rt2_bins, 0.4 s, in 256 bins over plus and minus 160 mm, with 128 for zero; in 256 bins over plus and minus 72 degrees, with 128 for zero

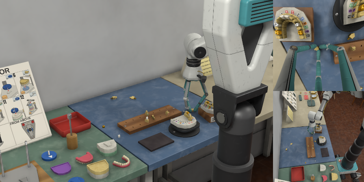R 484 -272 12, 0 0 -100, 65 76 0, 12, tips 0 -15 199, 8 5 198, -12 7 199. Base. Camera -753 878 869, 74 -52 -42, -58 -82 -1

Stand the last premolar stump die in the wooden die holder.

0 127 128 128 128 128 129 242 128 127 128 128 128 128 127 129 129 128 128 128
